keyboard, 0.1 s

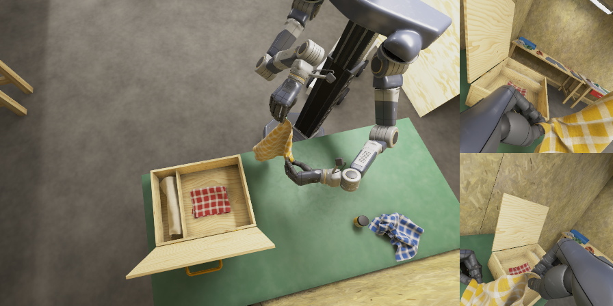R 189 787 466, -8 93 -36, -65 -32 -69, 0, tips 13 38 125, 17 50 125, 3 49 126, -13 47 122, -27 49 110. L 238 955 358, -55 38 74, 81 3 58, 0, tips 15 -38 125, 21 -49 125, 5 -49 126, -12 -47 122, -27 -49 109. Base. Camera 2060, 0 92 39, 100 0 0

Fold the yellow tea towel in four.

R> d1 r3 s1 j1 L> a1 f2 w2
